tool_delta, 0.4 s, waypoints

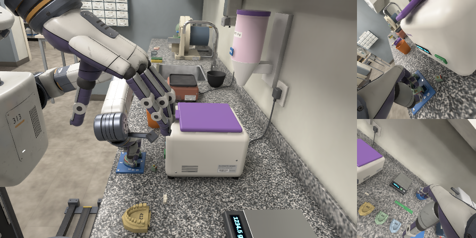R -70 154 292, 0 100 0, 100 0 6, 96, tips 15 -12 123, 21 106 124, 4 106 125, -13 107 122, -28 104 102. L -123 495 649, 0 100 7, -17 6 -98, 10, tips 15 -29 124, 15 -64 126, 6 -44 68, -10 -41 61, -22 -40 55. Camera 529, 2 46 89, 100 -5 0

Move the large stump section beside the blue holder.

R500500500 L514500474495513518499t500499500i500501500m500500506r500500503l501501505
